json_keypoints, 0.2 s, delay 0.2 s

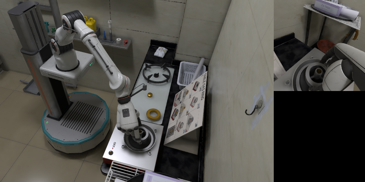R 752 -390 126, 32 11 -94, 33 -95 0, 53, tips 21 17 177, 21 119 178, 9 64 89, -15 61 80, -31 60 72. Camera 913 -974 1060, -21 67 -71, 94 33 3
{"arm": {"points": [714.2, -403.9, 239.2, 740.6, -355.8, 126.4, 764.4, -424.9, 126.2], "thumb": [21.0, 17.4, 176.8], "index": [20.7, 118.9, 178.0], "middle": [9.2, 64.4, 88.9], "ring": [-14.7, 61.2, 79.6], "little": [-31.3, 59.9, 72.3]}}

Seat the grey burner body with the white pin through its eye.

{"arm": {"points": [714.3, -404.8, 218.6, 742.8, -363.4, 105.9, 762.1, -418.2, 105.6], "thumb": [22.2, 41.2, 173.8], "index": [23.4, 94.9, 176.1], "middle": [9.2, 64.1, 89.2], "ring": [-14.7, 61.0, 79.6], "little": [-30.4, 59.4, 72.8]}}
